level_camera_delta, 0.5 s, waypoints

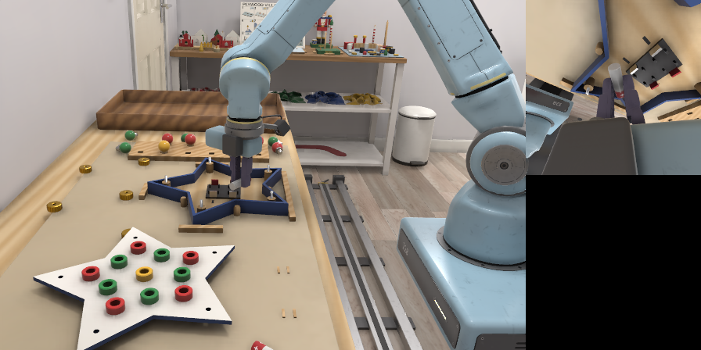R -24 349 817, 0 100 0, -81 0 59, 12. Base. Camera 1181, 1 38 92, 100 -3 0

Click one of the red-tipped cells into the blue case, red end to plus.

R485512551500426500488
